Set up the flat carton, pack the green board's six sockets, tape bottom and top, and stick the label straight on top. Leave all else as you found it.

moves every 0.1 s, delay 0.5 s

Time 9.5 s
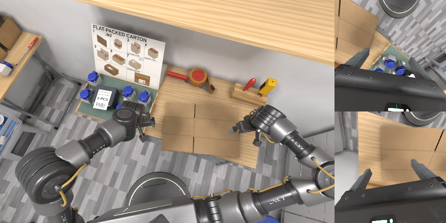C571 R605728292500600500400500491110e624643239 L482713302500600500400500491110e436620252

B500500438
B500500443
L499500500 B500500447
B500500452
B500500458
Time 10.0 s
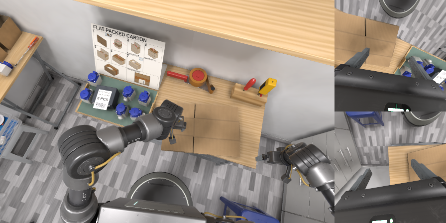C571 R628728257500600500402500518110e633643200 L513713299500600500402500518110e455620264

R499499501 B500500463
B500500469
B500500474
R499500501 L499500501 B500500480
B500500487
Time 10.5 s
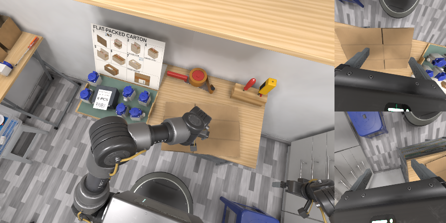C571 R638728231500600500406500535110e633643171 L532713293500600500406500534110e471620269

L498500501 B500500493
hold
L499500500
R500500501
hold
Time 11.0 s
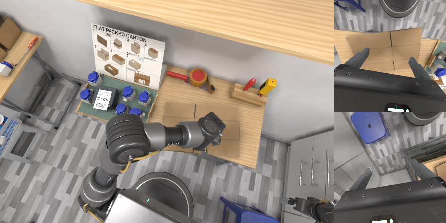C571 R641728218500600500410500543110e631643158 L541713289500600500410500543110e478620270

hold
hold
R500498500 L499499500
R500494500e500495500 L500494500e500494500
R500488500e500488500 L500487500e500488500
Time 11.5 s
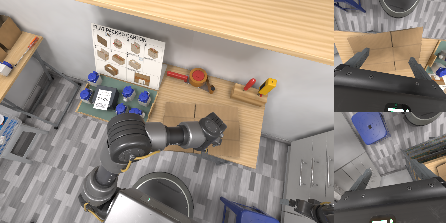C571 R641728218500600500410500543110e631643158 L541713289500600500410500543110e478620270

R499481500e500481500 L500481500e500481500
R499476500e499477500 L499476500e499478499
R499472500e498475500 L499472500e498476498
R500475500e499477500 L499475500e499477499
R500477500e500478500 L500478500e500478500
R500479500e500478500 L500479500e501479500
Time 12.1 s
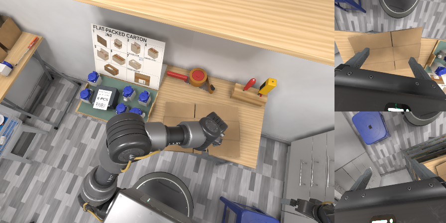C571 R641724218500600500410500543110e630638158 L541710289500600500410500543110e478616270

R500479500e500478500 L500478500e500479500
R499478500e500479500 L500478500e500479500
R499478500e500479500 L500479500e500479500
R500479500e500479500 L500480500e501479500
R500480500e501480500 L500481500e500479501
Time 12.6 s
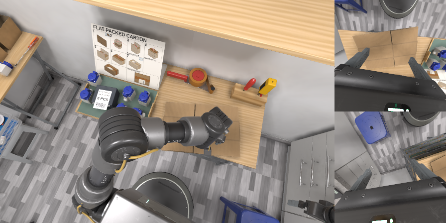C571 R641710218500600500410500543110e630626158 L541696289500600500410500543110e478604270

R500480500e501479500 L500479500e500479500
R500478500e500478500 L500477500e500478500
R500479500e500478500 L499478500e500478500
R499483500e502481500 L499484500e501480502
R499490500e503487500 L499490500e502486503
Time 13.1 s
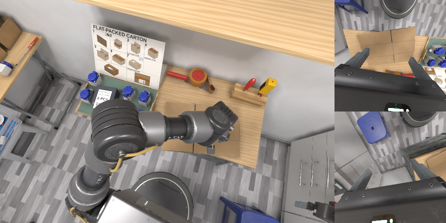C571 R641700218500600500410500543110e630615158 L541686289500600500410500543110e478593270

R500496500 L500496500e501493501
hold
hold
hold
hold
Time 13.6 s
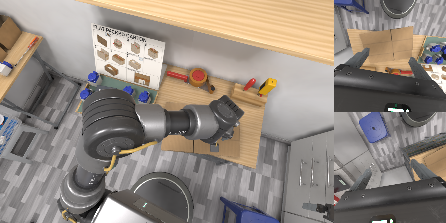C571 R641690218500600500410500543110e631606158 L541676289500600500410500543110e478583270

R503505493503501503491e501506487 L500501500500497500500
R507514486506503507482e504516474 L501504501499493500500
R508524483510503512500e510534464 L502506500499489499500
R505532483512502514478 L503508499499487499500
R498538490512499515500 L502510500498486500500
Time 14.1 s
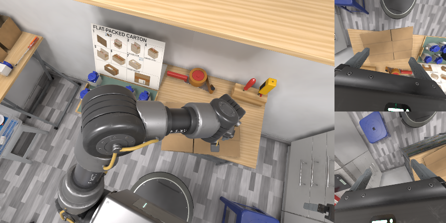C571 R641690218500600500410500543110e631605158 L541676289500600500410500543110e478583270

R491540499512497515491 L501511500498486500500
R483542509512495515500 L500512501498486499500
R477540517511494513491 L499512501499486500500
R472538523511492512500 L499513501499486500500
R468536527511490512490 L499514499499486500500
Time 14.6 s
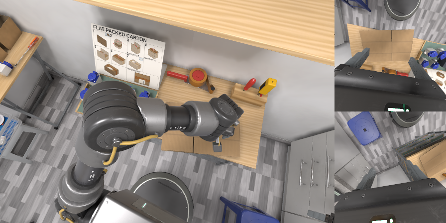C571 R644703210480597517414475544082e636624141 L542679289501600498403501526110e479585274

R465532531511488511500e510577516 L499515499499486500500
R464528534510487509491e507578524 L499515499499486500500
R461523537510486508500e505562532 L498516498499486500500
R460519537509485506491e504544537 L497516498499487500500
R458516536509484505500e503533539 L496517499499486500500
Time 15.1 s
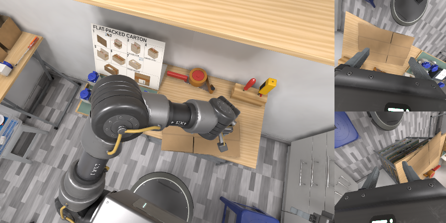C571 R631724219454583530419446525054e642652140 L542686289502600496400502500110e479589280

R458514536508484504491e502526541 L497518499499486500500
R457512535508483503500e502520545 L497519497499486501500
R459510533508482501491e500517547 L497519497499486501500
R461509530508482500500e499512548 L496520497499486501500
R462508528508482499491e497509548 L495520497499486500500
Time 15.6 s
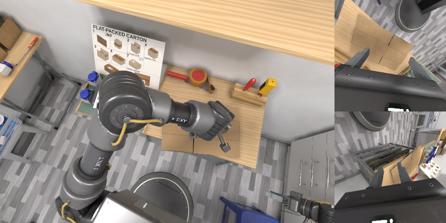C571 R611736237435570529425434494036e644681156 L541694288503600495403502475110e480594285

R465506526507482498500e497501549 L495521497499486500500
R468506523506482496491e495499547 L495521497499486501500
R472505521506482495500e494494547 L495522497500486501500
R476506518506482495500e493490544 L495521497500486501500
R480505517506482494500e492486543 L495522496500486501500
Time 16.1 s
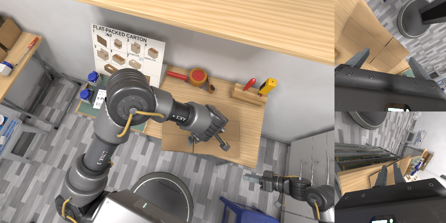C571 R592741252427566518433434465011e644690181 L540703287503600494411500454110e482600291

R483506515506483492500e491484542 L494522496500486501500
R487506514506483491500e490482539 L494522496500486500500
R491506513505483491500e489479537 L494522496500486500500
R496506513505484491500e488479536 L493523496499486500500
R500505513505484490500e487479532 L494523496499486501500
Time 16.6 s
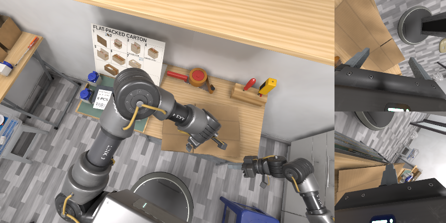C571 R576745264429570500446445436000e640686205 L537716285503600494428498431110e484607296

R504505513505484489500e486476532 L494523496500486501500
R507504513504485488500e484475531 L493523495500487500500
R511502513504485487500e483472529 L492522495500486500500
R514502514504485487500e482473527 L492522496500486500500
R518501515505486487500e485477524 L492523496500486501500
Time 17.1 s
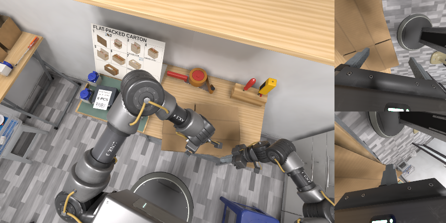C571 R572748270441580489459459419000e634676224 L535726283504600494445497416110e486616301

R521498515504487486500e483475521 L493522496500486501500e502524509
R525496515504487485500e482472520 L493522495501486500500e499528512
R525495516504487486500e482475518 L493521496501487500500e499527511
R519501513503490489500 L493519497500489500500e500520507
R512507508502495493500 L496515498500493500500
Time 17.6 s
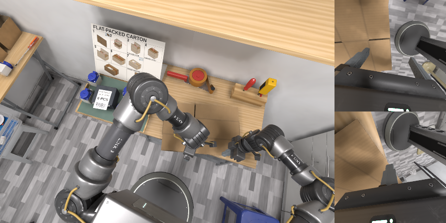C571 R578750278466592482478474406000e625663238 L531740281504600495471496405110e488626304

R506507503501498497500 L498509498500496500500
R503503500
hold
R499500500500500499500
hold
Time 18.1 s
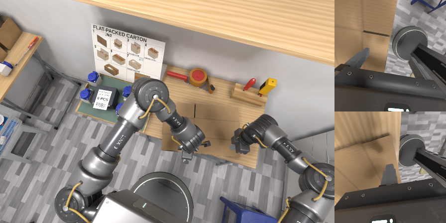C571 R588750285489598484492483402000e618654246 L527750279505600496491496400110e488637308

hold
R501513500 L501514501e499520506
R501526501 L501526501e499534508
R500528501 L500529501e500533506
R500521502 L500523501e498526505
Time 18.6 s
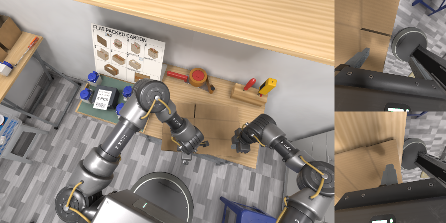C571 R589751285490598484492483402000e617655246 L527751279505600496492496400110e489638308

R500515500 L500516500e498522504
R500510499 L500512500500501500500e498517503
R501505501500503500500 L501507507500504500500e495509504
R503503502500507500500 L503506515500506500500e493505505
R504502504500508500500 L505506523499508500500
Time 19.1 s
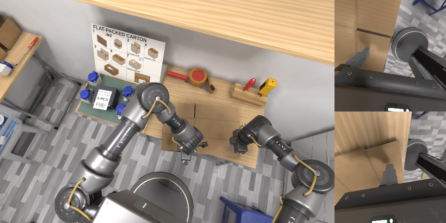C571 R589760286490598483492483402000e616661248 L527761279505600496492496400110e488651311

R504502505500508501500 L505505524498509500500e488505508
R503502505500508501500 L504505523498509500500e487511508
R504500504500508500500 L504503519498508500500
R509487499500505500500 L502491506500505499500
R517475493 L501478490504502499500
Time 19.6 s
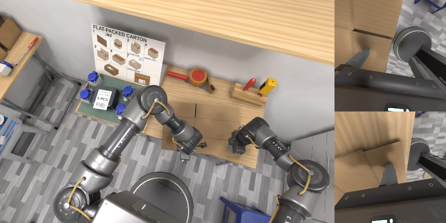C571 R590763286490598484486483402000e616664247 L528763283505600498487498401109e486654312

R529473484 L499477470510500497500
R538480477 L498486456515500496500
R543484474e523484472 L497493451517500496500e550500463
R541487477 L499495455516500496500e554507454
R526493486 L500497472510500497500e535508468
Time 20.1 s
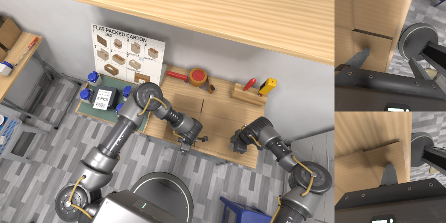C571 R593760287488598486475483405000e620661244 L529761290505600499475500403110e484652314

R510498494 Le514504486
hold
hold
hold
R498511500 L502512504
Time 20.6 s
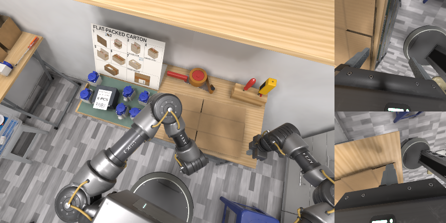C571 R613750276487598486475483405000e631654231 L529755269512596524476526407110e505651297

R494522501 L503525509
R492528502499499500500 L502531514500499500500
R492526503 L502529515e488534510
R493519502 L502519511e488527510
R495511500 L501509506e492516505
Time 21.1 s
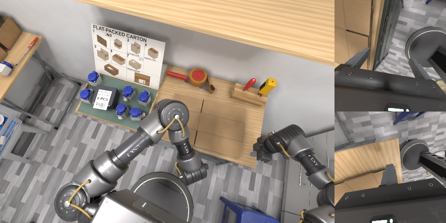C571 R613750276488598486475483405000e631655232 L529755269512596525476527407110e505653297

R497506500 L501503504
R497506500 L501502504
R496505502 L501503504
R495504502 L501504503
R495502501 L500506501
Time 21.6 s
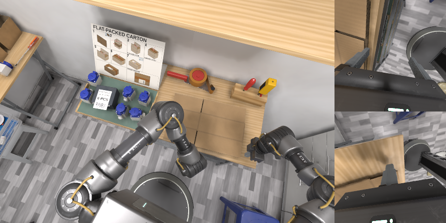C571 R610763276488598485476482405000e628662235 L530768275511596525477527407110e501666302

R495501501 L500507499
R493500502 L499507499
R492500502
L499505498498500501500
R496500502
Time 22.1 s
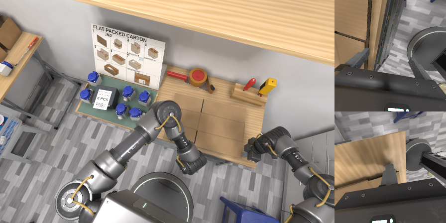C571 R608765277488598485476482405000e627664236 L530770276512596526477528407110e500667302

hold
hold
hold
hold
R496496502 L499505498
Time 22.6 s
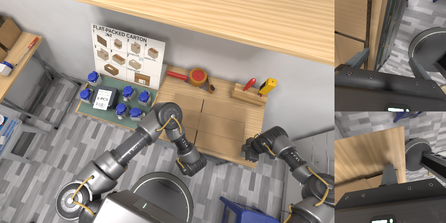C571 R606765277488598485476482405000e626665237 L531770277512595528477530407110e501668301

R496492502
R495487502
R494482503
R492476504
R489471504
R483463506
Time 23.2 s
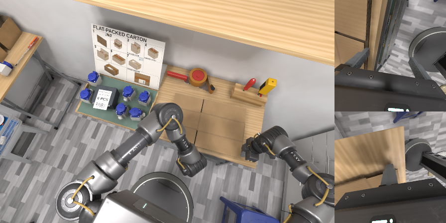C571 R606764277489598485476482405000e627664237 L531770277512595528477530407110e501668301

R479460506e497470502
R483473505e497476502
R490489503
hold
R497501502
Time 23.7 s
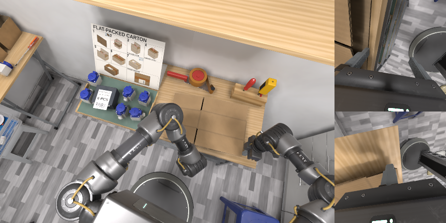C571 R602749278489598485475483405000e627656236 L530770277511595529478531407110e501668301

hold
R490491503499499501500
R478475507498499502500e487477510
R466465510497500502500e479469516
R458464512496500502500e474469519
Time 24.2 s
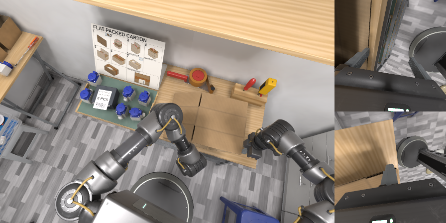C571 R600744278488598485476483405000e626650237 L530770277512595529477531407110e501668301

R455470512496500503500e473477520
R452476513496500505500e474484519
R451482513496501507500e476492518
R449488513497501507500
R448494514497502507500
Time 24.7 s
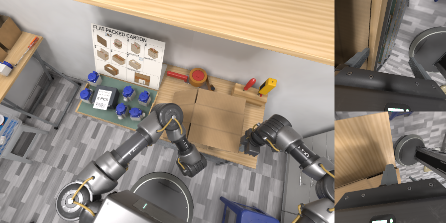C571 R587730282487597481476478405000e619639242 L530770277512595528477530407110e501668301

R448501514497502507500
R447507514497502507500
R449514514498501506500
R452520513499502506500
R454526511500502506500
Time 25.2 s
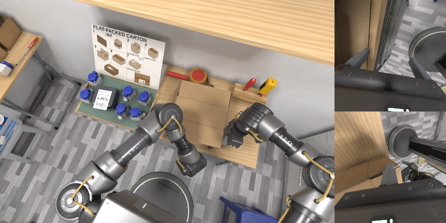C571 R564722287478595476477471407000e606635251 L530770277512595528477530408110e501668301

R461527509
R474522506500501502500
R494508501
R516490496500500499500
R535478491500499497500e518475488 L500505498
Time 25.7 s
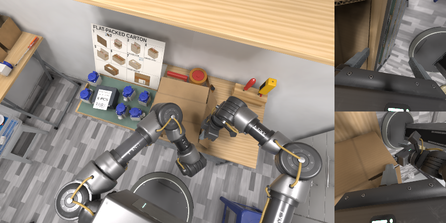C571 R537730294467591474478466409000e594645261 L530770277512595528477530408110e501668301

R546476488499498496500
R548481488499498496500 L500503497
R541487491500499496500 L499499495
R535491492501499496500 L498495492
R532492492501499497500 L498493492
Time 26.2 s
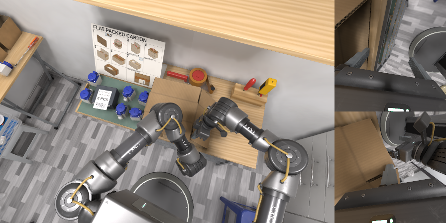C571 R539729293468591474477466409000e594645261 L530770277512595528477530408110e501668301

R528492490501499497500 L497488490
R522493488 L496484484
R518494486 L494482479
R518494485 L494482477
R513495489 L496486483
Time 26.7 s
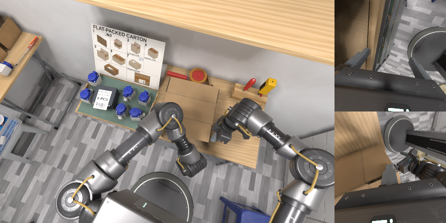C571 R561722288475593475477469408000e605637253 L530768274511596526477528407110e501667301

R507498495 L497493491
R501500499
hold
hold
hold
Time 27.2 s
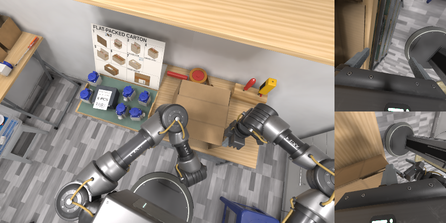C571 R570719282476594475477470408000e613634246 L528760265512596525477528407110e506661296

hold
hold
hold
hold
hold
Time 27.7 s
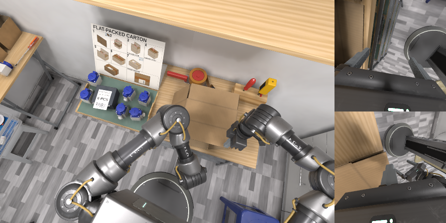C571 R570719282476594475477469408000e613634246 L527760265511596525477527407110e507661296

hold
hold
hold
R511499500504499502510 L496493499497497499489
R523498501509497503512e521496479 L492486499493494499477
